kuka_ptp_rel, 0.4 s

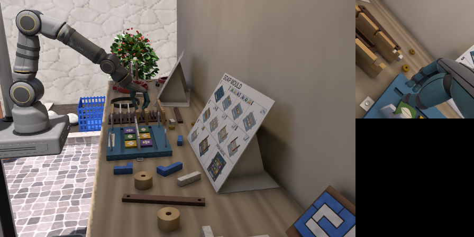R joints 8 4 2 121 20 17 -24, 493 -17 113, 2 3 -100, 100 1 2, 13, tips 13 26 105, 18 52 106, 4 52 105. Torso joints 533. Base. Camera 420 -1305 490, 17 93 -32, 98 -18 0

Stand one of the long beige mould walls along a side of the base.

PTP_REL {A1 -18.71, A2 4.46, A3 -3.73, A4 -6.19, A5 -30.14, A6 3.13, A7 40.69}
